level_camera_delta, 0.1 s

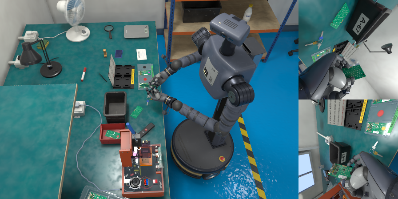R 1 1347 1106, -58 -6 -81, -51 80 32, 29, tips 15 16 125, 15 78 125, 6 43 74, -10 40 66, -22 39 59. L -6 1352 1085, -61 -60 53, 53 -79 -30, 19, tips 16 -24 124, 16 -71 125, 6 -45 62, -10 -43 56, -22 -42 51. Base. Camera 1542, 0 81 59, 100 0 0

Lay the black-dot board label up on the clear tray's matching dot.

R500500500500500500492t500508500i500492500m500500500r500500500l501500500 L500500500500500500485t500492498i501508498m500500500r500500500l501500501 B500500500
